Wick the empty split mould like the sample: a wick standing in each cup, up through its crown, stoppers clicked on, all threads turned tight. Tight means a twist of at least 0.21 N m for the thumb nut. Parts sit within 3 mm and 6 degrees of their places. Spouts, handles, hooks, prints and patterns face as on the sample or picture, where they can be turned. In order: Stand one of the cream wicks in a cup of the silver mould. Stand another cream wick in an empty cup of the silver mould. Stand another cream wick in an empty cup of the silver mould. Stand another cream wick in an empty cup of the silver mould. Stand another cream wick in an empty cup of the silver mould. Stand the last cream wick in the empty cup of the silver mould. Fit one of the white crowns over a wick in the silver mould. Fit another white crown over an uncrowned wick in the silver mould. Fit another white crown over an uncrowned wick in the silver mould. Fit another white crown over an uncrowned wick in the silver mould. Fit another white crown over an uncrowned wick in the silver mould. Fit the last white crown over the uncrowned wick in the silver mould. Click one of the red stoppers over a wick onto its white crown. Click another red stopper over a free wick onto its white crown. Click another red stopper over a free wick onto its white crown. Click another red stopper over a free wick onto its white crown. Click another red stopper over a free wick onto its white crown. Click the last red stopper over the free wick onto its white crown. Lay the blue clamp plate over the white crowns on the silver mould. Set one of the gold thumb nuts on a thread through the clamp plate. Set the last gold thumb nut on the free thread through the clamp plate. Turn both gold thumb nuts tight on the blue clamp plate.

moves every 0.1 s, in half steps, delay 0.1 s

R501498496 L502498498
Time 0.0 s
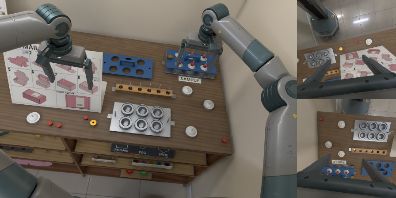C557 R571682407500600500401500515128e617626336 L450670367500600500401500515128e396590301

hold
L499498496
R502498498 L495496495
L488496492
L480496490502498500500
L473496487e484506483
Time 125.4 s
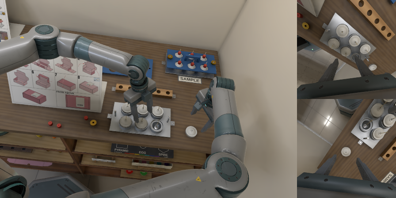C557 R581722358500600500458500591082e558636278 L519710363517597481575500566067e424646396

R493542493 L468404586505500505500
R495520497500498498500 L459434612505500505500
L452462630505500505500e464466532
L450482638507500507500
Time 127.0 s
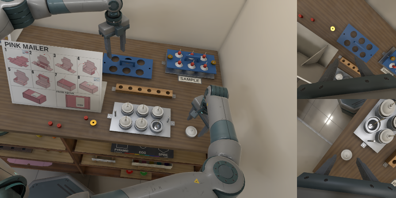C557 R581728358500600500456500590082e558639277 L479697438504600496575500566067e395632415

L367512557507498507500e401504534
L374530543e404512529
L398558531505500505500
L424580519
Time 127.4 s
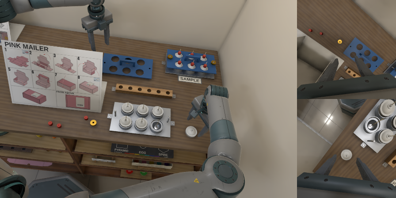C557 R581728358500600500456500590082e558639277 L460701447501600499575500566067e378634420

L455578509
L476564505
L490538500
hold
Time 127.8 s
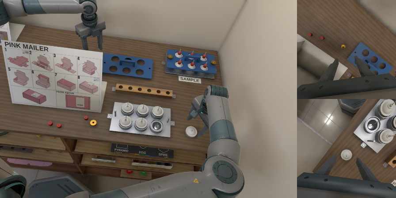C557 R581728358500600500456500590082e558640277 L454712448500600500575500566067e373640421

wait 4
L498500498
R496496499
hold
hold
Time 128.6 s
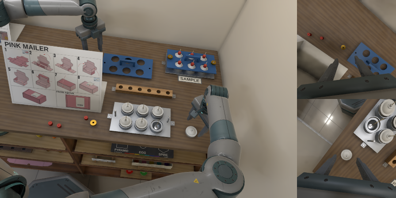C557 R581728358500600500456500590082e558640277 L454713448500600500575500566067e373640421

hold
R498506498
R498518498
R498538498
R498554498
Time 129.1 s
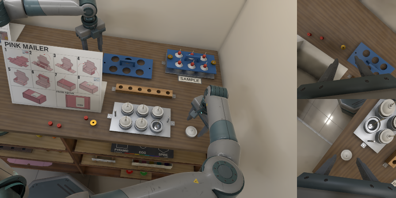C557 R581729358500600500456500590082e558641278 L454713448500600500575500566067e373640421

R496556499
R496550499e491524518
R498538498
R497528496 L498498498
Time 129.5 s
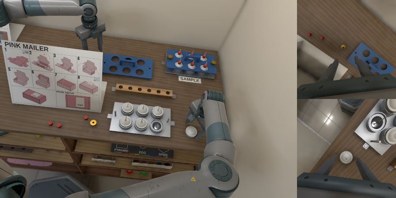C557 R580738358500600500456500590082e557645279 L454713448500600500575500566067e373640421

R498516498
hold
hold
hold
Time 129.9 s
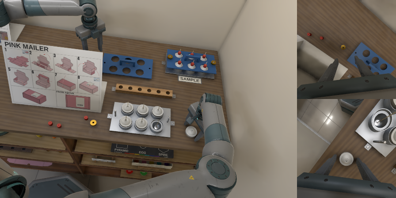C557 R580741358500600500456500590082e557646280 L454713448500600500575500566067e373640421

R498498498500500500460
R498498498500500500460
R498498498500500500460
R498498498500500500490
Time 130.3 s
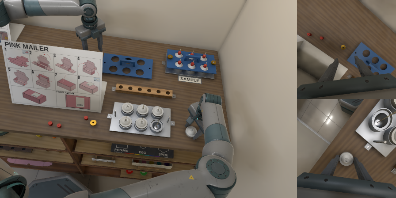C557 R581741358500600500456500590055e557646280 L454713448500600500575500566067e373640421

R498496498500500500490
R498484498500500500490
R498468498
R496438499
R492410500
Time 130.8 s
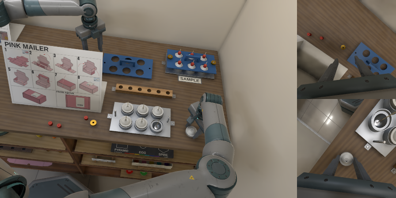C557 R581739358500600500456500590055e558644279 L455713448500600500575500566067e373640421

R480386500500496500500
R464376501500494502500
R437380502500490502500
R413394503500486500500
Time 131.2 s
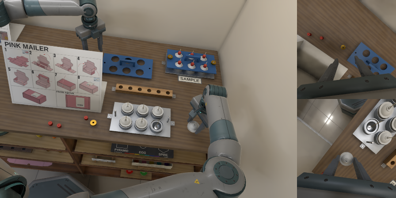C557 R577722358500600501454500589055e559635275 L455713448500600500575500566067e373640421

R391416505498480500500e500454498
R375434507498478500500
R365452507498476502500
R363468507498476502500
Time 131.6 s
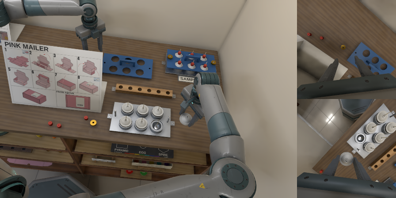C557 R564710359501600501446500584055e560630274 L454713448500600500575500566067e373640421

R371492507500478502500
R387518506500482502500
R417550504500486500500
R447572502
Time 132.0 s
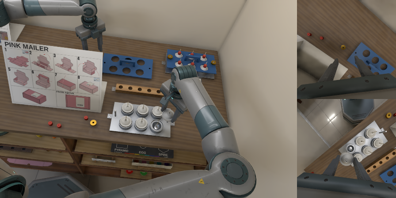C557 R543708360500600500437500577055e559628277 L454713448500600500575500566067e373640421

R473572499
R487558498e495524517
R496534499e496516511
Re498506509
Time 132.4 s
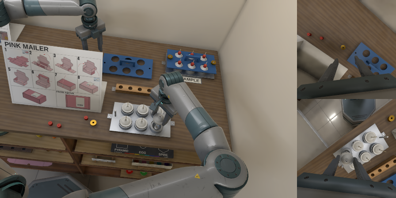C557 R537719361500600500434500575055e558634280 L455713448500600500575500566067e373640421

hold
hold
hold
hold
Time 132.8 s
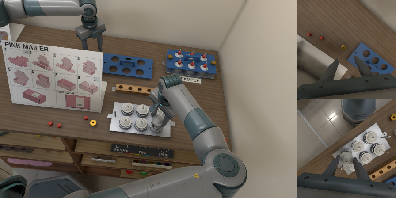C557 R537721361500600500434500575055e558634280 L454713448500600500575500566067e373641421

hold
R497498496
R497500496
R497502496
R497504496
R497508496
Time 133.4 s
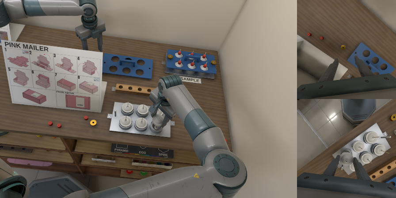C557 R537721360500600500434500575055e558634280 L454713448500600500575500566067e373641421

R498510498
R500512498
R500512498
R498510498
